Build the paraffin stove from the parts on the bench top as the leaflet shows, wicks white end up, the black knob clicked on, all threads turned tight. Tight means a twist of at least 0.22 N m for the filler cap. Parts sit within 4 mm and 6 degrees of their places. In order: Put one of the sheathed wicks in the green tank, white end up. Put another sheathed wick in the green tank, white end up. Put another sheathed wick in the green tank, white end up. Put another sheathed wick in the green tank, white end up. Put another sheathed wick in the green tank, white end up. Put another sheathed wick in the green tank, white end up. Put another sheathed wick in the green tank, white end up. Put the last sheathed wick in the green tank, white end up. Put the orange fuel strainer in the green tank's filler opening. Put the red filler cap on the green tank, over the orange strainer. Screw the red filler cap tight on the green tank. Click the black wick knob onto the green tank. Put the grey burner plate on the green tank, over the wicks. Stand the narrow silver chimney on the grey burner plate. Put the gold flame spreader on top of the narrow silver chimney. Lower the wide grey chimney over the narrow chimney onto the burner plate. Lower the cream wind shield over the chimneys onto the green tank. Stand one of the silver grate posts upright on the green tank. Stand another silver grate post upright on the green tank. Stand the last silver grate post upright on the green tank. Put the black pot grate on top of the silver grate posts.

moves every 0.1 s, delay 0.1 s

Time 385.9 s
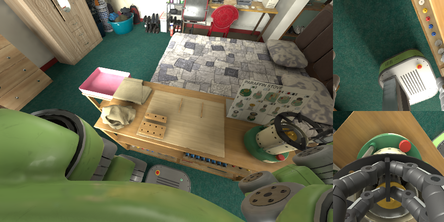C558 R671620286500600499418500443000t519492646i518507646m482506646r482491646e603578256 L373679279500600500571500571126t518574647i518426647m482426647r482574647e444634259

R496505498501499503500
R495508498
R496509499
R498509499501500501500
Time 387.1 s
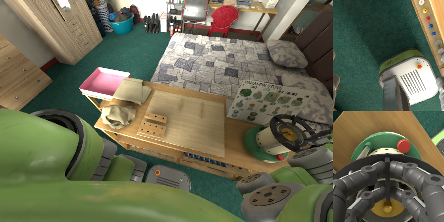C558 R670627286498600500418498443000t519492646i518507646m482506646r482491646e603582256 L373679280500600500571500571126t518574647i518426647m482426647r482574647e445634259

R499500499i500501500m500501500r500499500
Rt500499500i500501500m500501500r500499500
Rt500499499i500502499m500501499r500499499
Rt500498500i500502500m500502500r500498500
Rt500494500i500509500m500508500r500494500
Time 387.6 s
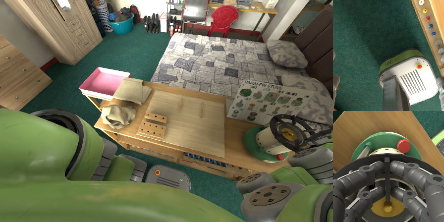C558 R670627287498600500418498443004t519489646i518509646m482509647r482488646e603582256 L373679280500600500571500571126t518574647i518426647m482426647r482574647e445634259

Rt500492500i500510500r500494500
Rt500492501i500510500r500496500
Rt500494501i500507500m500502500r500499500
R499494499t500498502i500502501
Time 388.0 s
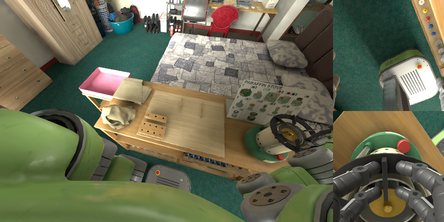C558 R670627286498600500418498443020t519483646i518519646m482516647r482483646e603582256 L373679280500600500571500571126t518574647i518426647m482426647r482574647e445634259

R499484499t500502499i500494498m500493497r500505498
R499474500t500512496i500482494m500483493r500516494
R497469501t500519492i500472488m500474488r500525489
R490470507t500499501i500502501m500504502r500498502e497484504
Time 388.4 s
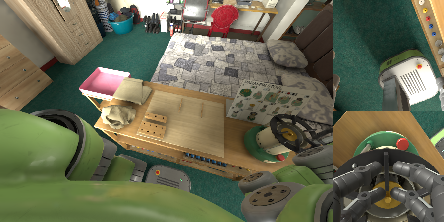C558 R670619287498600500418498443005t519488644i518509643m482506643r482492643e603578256 L373679280500600500571500571126t518574647i518426647m482426647r482574647e444634259

R479477517t500492504i500512505m500512504r500490504
R470485526i500512505
R463491532
R461494534
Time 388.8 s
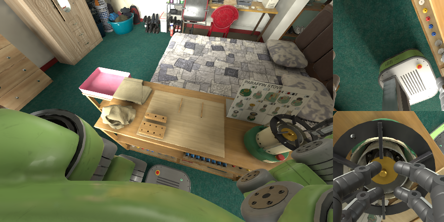C558 R660611295498600500418498443015t519484647i518515646m482515646r482485646e599573259 L373679280500600500571500571126t518574647i518426647m482426647r482574647e445634259

R462496532
R469497526
R478497518
R487498510
